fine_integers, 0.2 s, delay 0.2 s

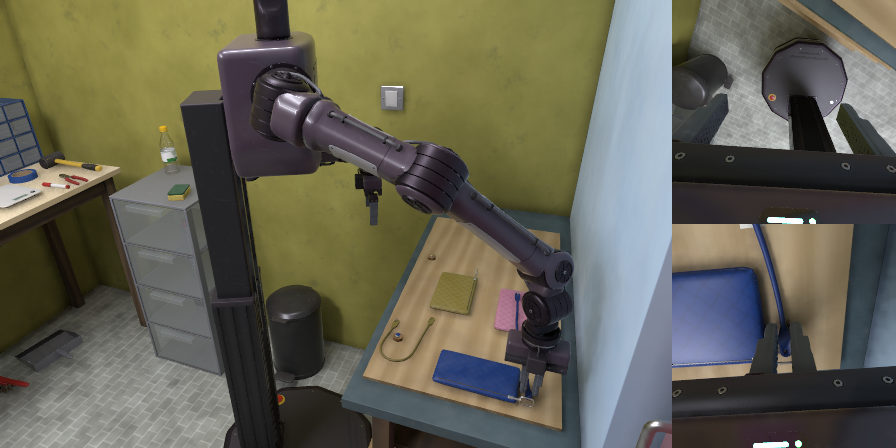R 534 -393 891, 0 0 -100, 90 -43 0, 12. L 272 143 1042, 0 0 -100, 0 -100 0, 110. Base. Camera 145 -1073 1650, 2 88 -47, 100 -4 -4
53369,-39343,89099,-26501,-16807,3,1168,27159,14297,104162,-31404,3,28,11000,0,0,0

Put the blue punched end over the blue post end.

52657,-40672,88563,-26511,-16816,27,38,27161,14333,104152,-31415,0,25,11000,-7,-5,-1
